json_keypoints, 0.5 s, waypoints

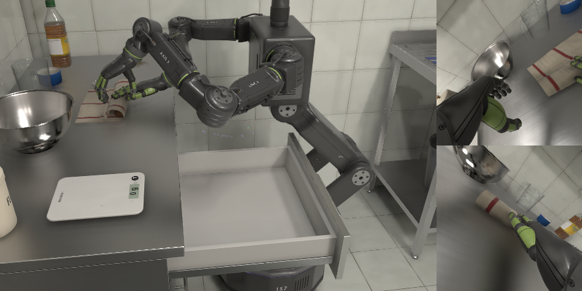R 512 26 888, 34 4 -94, 94 -5 34, 31, tips 56 104 74, 27 145 95, 4 154 101, -18 147 94, -40 127 79. L 553 233 1038, -1 0 -100, -100 1 1, 62, tips 15 -8 125, 21 -85 125, 4 -85 125, -13 -85 122, -28 -87 109. Base. Camera 379 1450 1572, -9 -86 -51, -99 10 -1
{"right": {"points": [470.5, 21.3, 1000.5, 488.1, 26.9, 879.2, 535.6, 24.2, 896.6], "thumb": [55.6, 103.7, 74.2], "index": [26.6, 144.7, 95.3], "middle": [4.5, 153.9, 101.3], "ring": [-17.7, 147.4, 94.4], "little": [-40.2, 127.4, 79.1]}, "left": {"points": [554.2, 232.6, 1158.1, 512.3, 233.6, 1038.4, 594.5, 232.7, 1037.9], "thumb": [14.9, -8.1, 124.6], "index": [21.1, -85.3, 125.2], "middle": [4.2, -85.4, 125.4], "ring": [-12.7, -85.3, 121.7], "little": [-27.6, -87.5, 109.1]}, "base": [0.0, 0.0, 0.000]}

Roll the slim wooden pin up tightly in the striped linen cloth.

{"right": {"points": [511.8, 19.8, 992.2, 527.1, 26.5, 870.8, 573.7, 23.9, 886.5], "thumb": [55.7, 103.6, 74.3], "index": [26.6, 143.0, 97.7], "middle": [4.6, 153.6, 101.5], "ring": [-18.2, 142.9, 99.9], "little": [-40.4, 120.2, 88.5]}, "left": {"points": [554.6, 232.5, 1158.0, 512.8, 233.4, 1038.3, 594.6, 232.6, 1037.7], "thumb": [15.0, -8.2, 124.6], "index": [21.0, -84.9, 125.8], "middle": [4.3, -85.5, 124.8], "ring": [-12.7, -85.5, 121.8], "little": [-27.6, -87.7, 109.0]}}
